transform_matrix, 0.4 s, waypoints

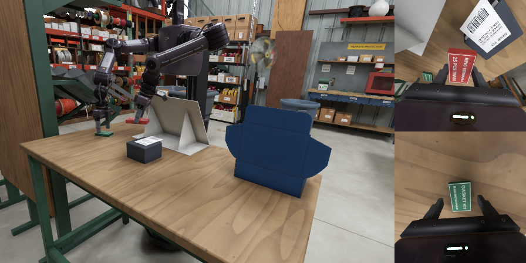R 498 -54 39, 0 -1 -100, -68 -73 1, 83. L 395 252 161, 26 -17 -95, 57 82 1, 54. Base. Camera 748 1252 427, -55 -78 -29, -83 56 6
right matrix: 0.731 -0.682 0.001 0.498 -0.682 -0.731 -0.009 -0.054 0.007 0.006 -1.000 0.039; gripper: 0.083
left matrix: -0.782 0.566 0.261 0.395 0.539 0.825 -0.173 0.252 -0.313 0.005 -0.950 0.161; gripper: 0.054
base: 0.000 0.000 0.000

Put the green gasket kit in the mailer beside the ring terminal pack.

right matrix: 0.730 -0.684 0.003 0.498 -0.684 -0.730 -0.003 -0.054 0.004 0.000 -1.000 0.017
left matrix: -0.782 0.566 0.260 0.396 0.539 0.825 -0.173 0.251 -0.312 0.005 -0.950 0.161; gripper: 0.044
